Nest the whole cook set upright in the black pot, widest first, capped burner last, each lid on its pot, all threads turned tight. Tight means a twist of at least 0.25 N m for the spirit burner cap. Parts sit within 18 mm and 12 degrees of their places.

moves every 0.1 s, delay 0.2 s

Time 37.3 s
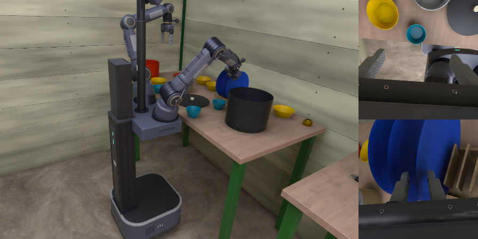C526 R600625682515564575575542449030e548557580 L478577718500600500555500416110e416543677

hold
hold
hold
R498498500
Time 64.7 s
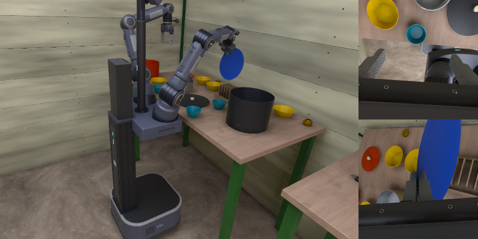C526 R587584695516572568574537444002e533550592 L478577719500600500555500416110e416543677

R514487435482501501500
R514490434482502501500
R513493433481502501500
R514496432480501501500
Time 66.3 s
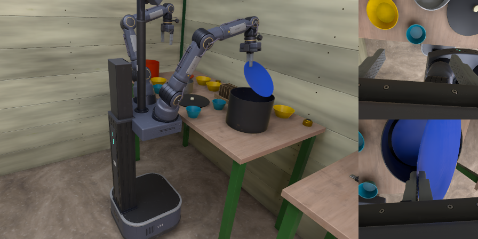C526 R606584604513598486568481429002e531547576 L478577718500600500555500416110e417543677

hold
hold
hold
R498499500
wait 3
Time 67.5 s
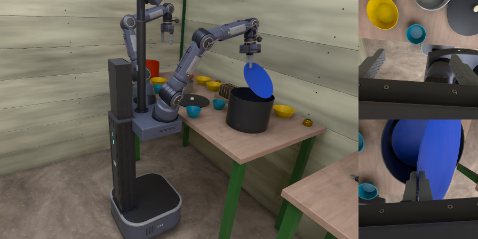C526 R606587605513598486568481429002e531547576 L478577718500600500555500416110e417543677

R500543500
R499546499
R499545499
R500543498e503501504
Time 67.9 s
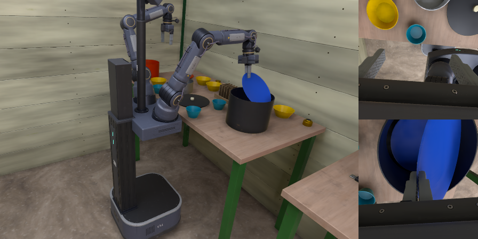C526 R607604605513598485568481429002e531547575 L478577718500600500555500416110e417543677

R501539497
R501534497
R501529497
R501522497
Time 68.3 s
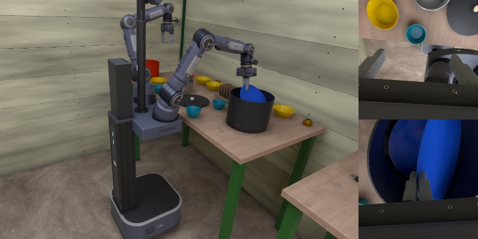C526 R607622605513598486568481429002e532547576 L478577718500600500555500416110e417543677

R500517498
R500510499
R499505499
hold
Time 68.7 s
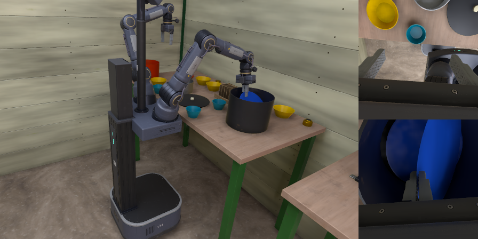C526 R608631604513598486568481429002e534548577 L478577718500600500555500416110e417543677

hold
hold
R500499499500500500540
R502498498501500500540
R504498495501500499540
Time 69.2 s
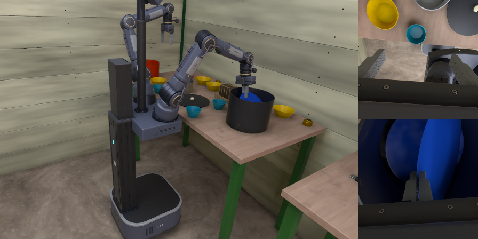C526 R608632604513598486568481429002e535549577 L478577718500600500555500416110e417543677

R507497492500500499540
R508499490500500500540
R508501490500500500540
R503503495500500500537
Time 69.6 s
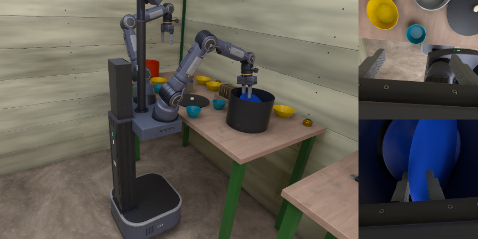C526 R610631602513598486568481429034e535549576 L478577718500600500555500416110e417543677

R498503500501500501500
R493506505502500502500
R491509507503500503500
R491513508504500504500
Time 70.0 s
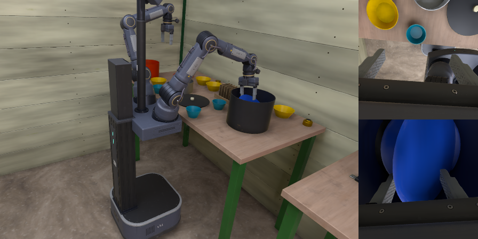C526 R611633601512598487568482429078e537550576 L478577718500600500555500416110e417543677

R491516508505500504500
R492517507505500504500
R492517507505500504500
R493517506504500504500
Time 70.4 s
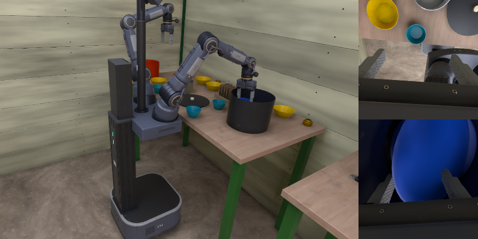C526 R608639604507600493569490428078e538550576 L478577718500600500555500416110e417543677

R493517506504500504500
R493518505505500505500
R494518504505500505500
R495517504504500504500
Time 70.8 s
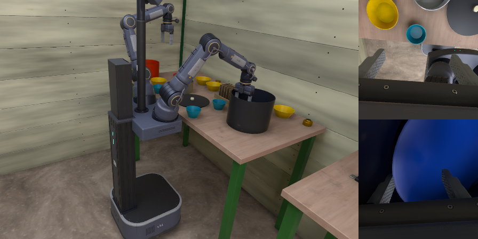C526 R605646607501600499569499428078e541552577 L478577718500600500555500416110e417543677

R495514504503500503500
R496508503503500502500
R498498500502500501500
R499488499
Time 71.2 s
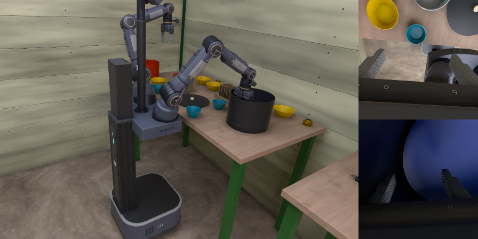C526 R603653609495600505569507428078e545555577 L478577718500600500555500416110e417543677

R500481499
R500482499
R500487499
R500493499
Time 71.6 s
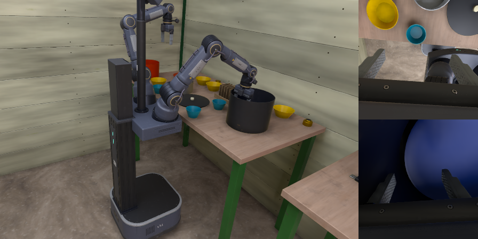C526 R603648609494600506569508428078e543554576 L478577718500600500555500416110e416543677

hold
R499499499
hold
R499498499500500500460 L498500500500499500460
R499496499500500500460 L493503506500496500460
R499490500500500500460 L487506514500492500460
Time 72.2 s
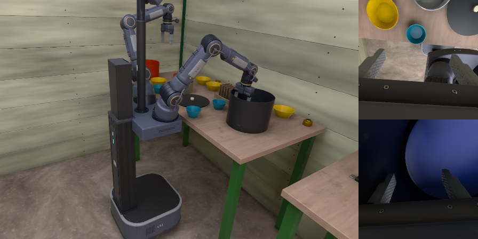C526 R603646608494600506569508428078e542553575 L478577718500600500555500416110e417543677

R499479500 L476512527500486500500
R499467500500500500466 L466518538500480500500
R499457500 L461521544500477500500
R499451499 L459523547501475500500
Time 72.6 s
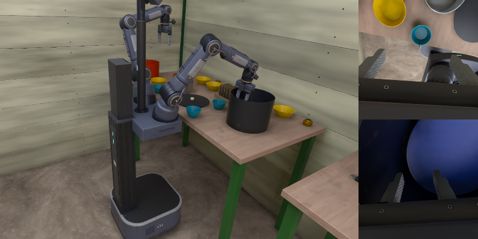C526 R604640608494600506569508428042e541552575 L472581727500600499567500426110e416543676

R497453495499500498500 L459524547501475500460
R495458491497500497500 L459524547501474500460
R494469489496500496500 L459525547501474501460
R495481489495500496500 L459525547501474501471
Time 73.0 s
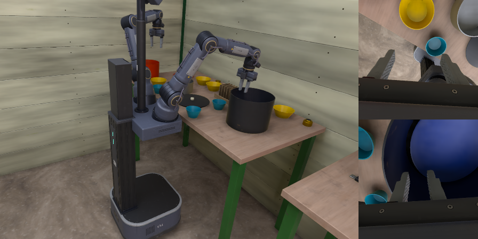C526 R603621607496600505569506428030e536549572 L455591746500600499589499454070e419542677

R497491492 L460526547500475500500
L461526546500476500500
L461527546501476500500
L461528545501476500500
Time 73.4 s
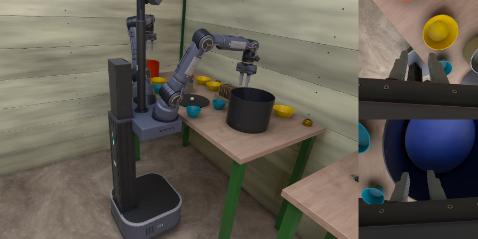C526 R601614604500600500569500428030e531547570 L439602766500600499599499489033e425544687

L462530544501476500500
L463532543501476501500
L466534540501478501500
R499500499 L470536536501481500500
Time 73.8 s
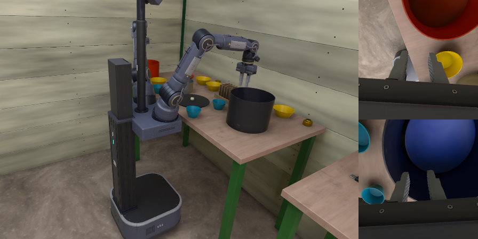C526 R601614604500600500569500428030e531547570 L423614785500600499597500524033e429552705

L480529524501487500500
L488521514501492500500
L496509505
hold
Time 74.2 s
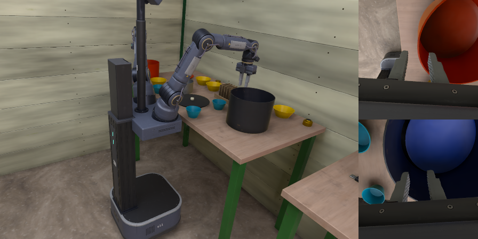C526 R601614604500600500569500428030e531547570 L412628799500600500588500547033e429566721

L501499499500500500500
hold
hold
hold
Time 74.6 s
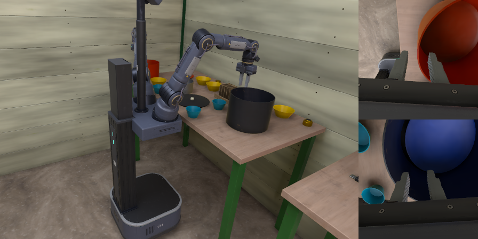C526 R601614604500600500569500428030e531547570 L411629800500600500588500548033e428568723

hold
R500500498 L499498498
R500500497 L499497497
hold
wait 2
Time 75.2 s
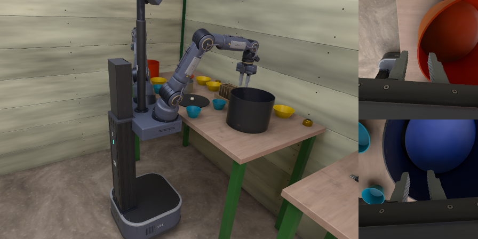C526 R601614604500600500569500428030e531547570 L411629800500600500588500548033e428568723

L500504499
L500509499
L501516499
L501521499
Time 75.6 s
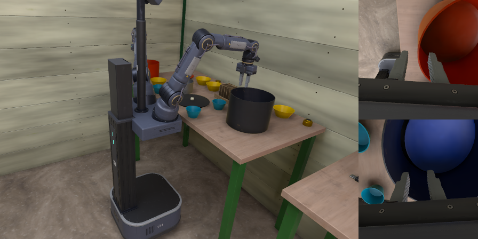C526 R601614604500600500569500428030e531547570 L411630799500600500588500548033e428568723

L500523499
L500520499
L500513499
L500507499
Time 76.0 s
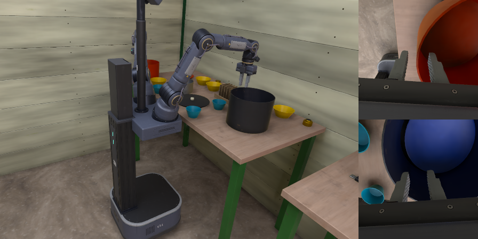C526 R601614604500600500569500428030e531547570 L411639800500600500588500548033e429569724

hold
L499500498
hold
hold
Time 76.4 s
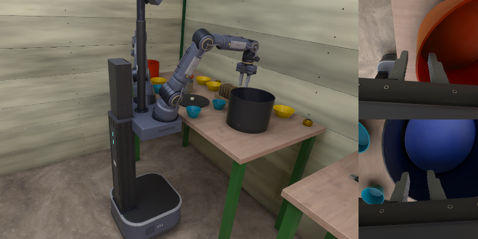C526 R601614604500600500569500428030e531547570 L412642800500600500588500548033e429569724

L500499499500500500466
hold
hold
hold
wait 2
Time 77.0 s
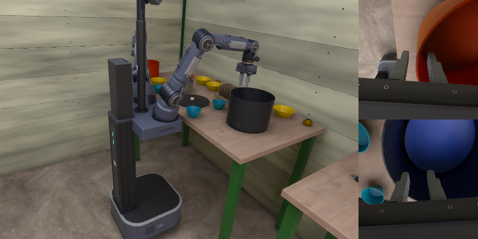C526 R601614604500600500569500428030e531547570 L412642800500600500588500548024e429570724

hold
hold
hold
L500495498
L501489498
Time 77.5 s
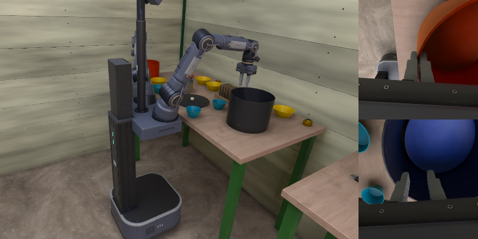C526 R601614604500600500569500428030e531547570 L412642800500600500588500548002e429570724

L509479496501501500500
L520470493501502499500
L535464488501505499500
L547466483500506499500
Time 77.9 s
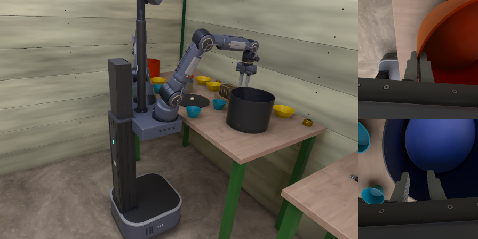C526 R601614604500600500569500428030e531547570 L414637799499600500588501547002e429568723

L555469480500507499500
L558472478500508499500
L558475476500508499500
L557476474500508499500
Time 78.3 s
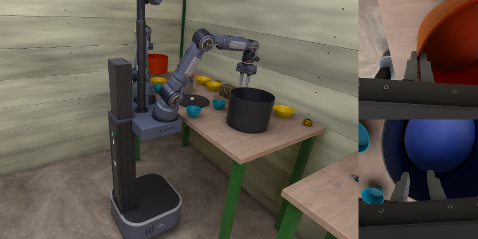C526 R601614604500600500569500428030e531547570 L434624792499600500592501539002e434559715

L558477472500509498500
L556478471500508498500
L556478470500508499500
L555478468500509499500
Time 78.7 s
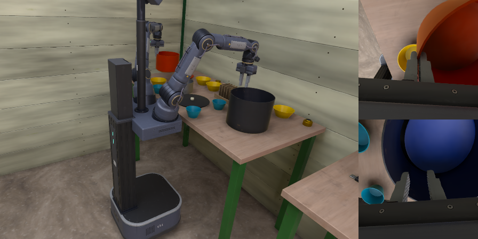C526 R601614604500600500569500428030e531547569 L458615781499600500596501528002e438552707

L553479467500509499500
L554480464500509498500e505496493
L553481463500508499500
L551481461500508499500
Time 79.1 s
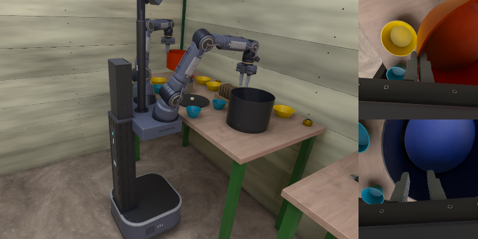C526 R601614604500600500569500428030e531547569 L481606768499600500599501516002e441549701

L550481460500509499500
L549482458500509498500
L547483458500509499500
L548482455500509499500
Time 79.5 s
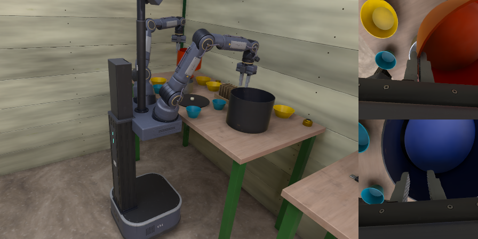C526 R601614604500600500569500428030e531547569 L502599752499600500600501503002e445548698

L546483453499509499500
L544484452499508499500
L542485451500508499500
L541486451500509499500
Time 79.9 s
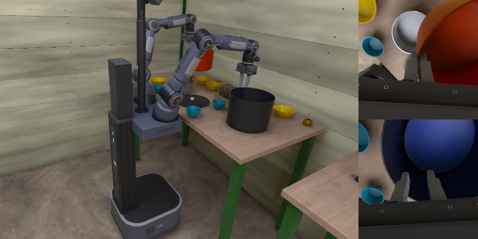C526 R601614604500600500569500428030e531547569 L522592733499600500600501491002e453548696

L540486448500509499500
L538488448500508499500
L537489446500509499500
L535491446499509499500
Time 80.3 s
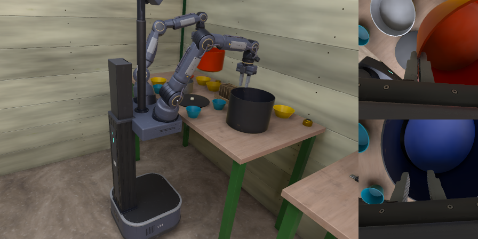C526 R602614604500600500569500428030e531547569 L539587712499600501598501479002e465549692

L533496447499508499500
L528501451499507499500
L521504463500505499500
L512505477500504499500
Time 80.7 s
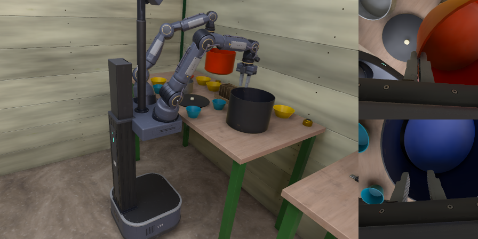C526 R602614603500600500569500428030e531547569 L554584690499600500594501467002e479552684

L504503490
hold
hold
hold
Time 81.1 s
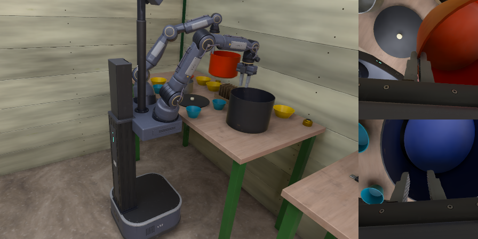C526 R602614603500600500569500428030e531547569 L559586681499600501593501463002e485554679

L498499501499500499500
hold
B500497499
L499498500 B499488495
B498475490
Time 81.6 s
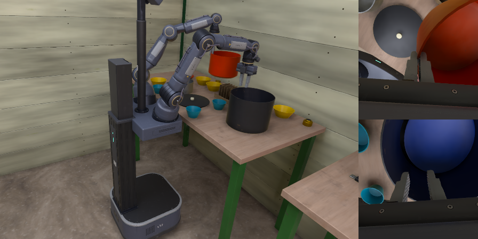C526 R602614603500600500569500428030e531547569 L558586681499600500593500463002e485554679

B496461485
B495451481
B494443477
B494437474
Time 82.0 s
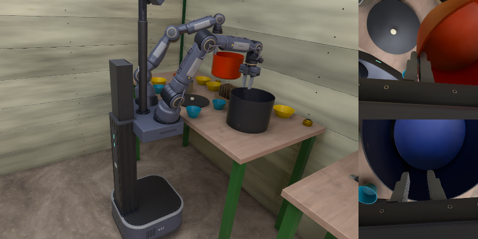C526 R605614592500600500567500426030e534547559 L564586671500600500592500460002e491554670

B494435474
L499499499500500499500 B494438475
L498499501 B494442476
B494448479
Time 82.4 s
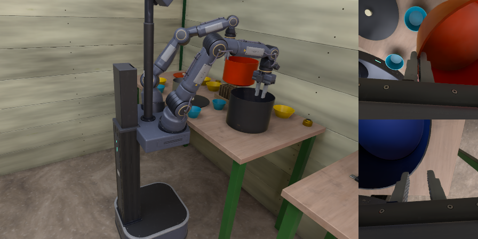C526 R616614558500600500562500421030e542547531 L580586639499600500589500454002e507554644

B496457483
B497470488
B499483493
hold
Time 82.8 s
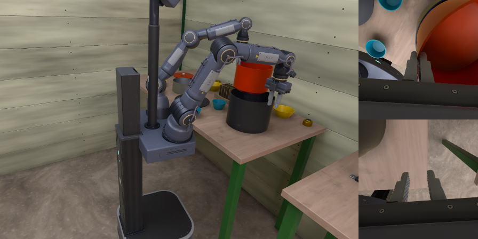C526 R622614528500600500557500418030e547547506 L592586611500600500586500448002e518554621

hold
hold
hold
hold
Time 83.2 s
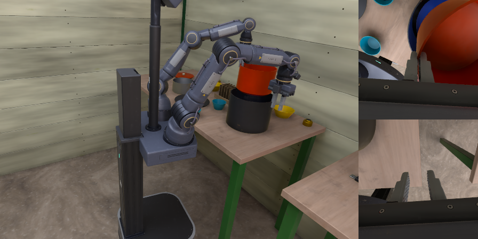C526 R623614523500600500556500417030e548547501 L594586607500600500585500447002e520554617

hold
hold
hold
L498503502
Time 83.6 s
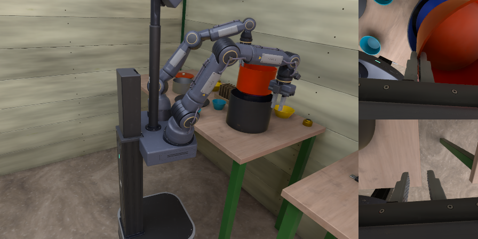C526 R623614523500600500556500417030e548547501 L594586606500600500585500447002e521554617

L498509504
L498520506499499499500
L499530506499499498500
L499538504
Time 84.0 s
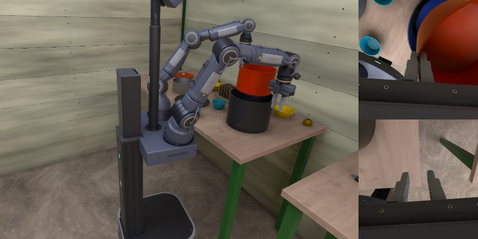C526 R623614523500600500556500417030e548547501 L594588607500600500585500447002e520554618

L499544502
L498548500
L498547500
L498546500
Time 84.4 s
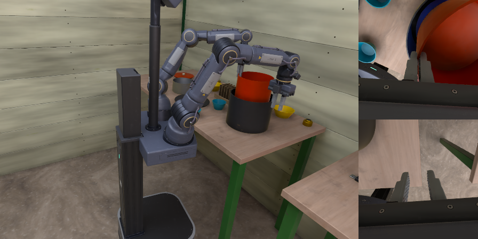C526 R623614523500600500556500417030e548547501 L594604609501600500586499448002e516552622

L499542500
L499537500
L499532501
L498524500
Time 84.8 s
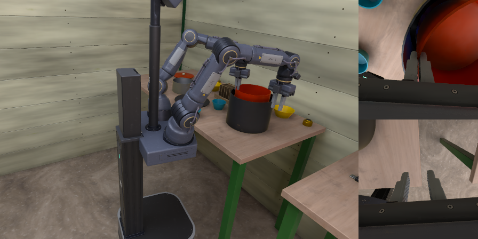C526 R623614523500600500556500417030e548547501 L594624609501600500586499448002e517553624

L498518500
L499511500
L499504501
L499501501
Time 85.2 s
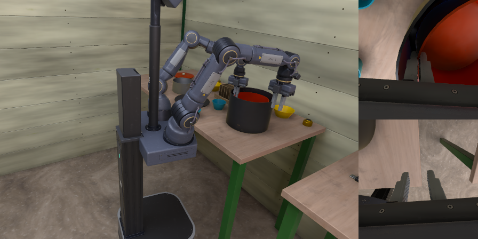C526 R623614523500600500556500417030e548547501 L594636609501600500586499448002e519555625

hold
hold
L498500500500500501511
hold
